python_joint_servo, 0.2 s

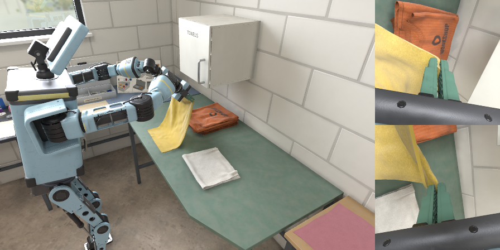R joints 102 14 -90 62 -124 64 -32, 715 -104 332, 70 -3 -71, 71 -3 70, 3. L joints 95 22 -76 63 -128 64 132, 727 170 334, 71 -3 -71, 71 -4 71, 4. Torso joints 512. Base. Camera 34 -1202 950, 43 73 -52, 86 -52 -1
right.servo_j([1.775, 0.247, -1.574, 1.075, -2.172, 1.120, -0.563])
right.gripper.move(0.003)
left.servo_j([1.653, 0.383, -1.328, 1.106, -2.236, 1.117, 2.303])
left.gripper.move(0.004)
torso.move(0.512)
base.move(0.000, 0.000, 0.000)

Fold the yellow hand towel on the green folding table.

right.servo_j([1.750, 0.188, -1.574, 0.930, -2.171, 1.050, -0.624])
right.gripper.move(0.000)
left.servo_j([1.647, 0.314, -1.328, 0.953, -2.229, 1.047, 2.237])
left.gripper.move(0.002)
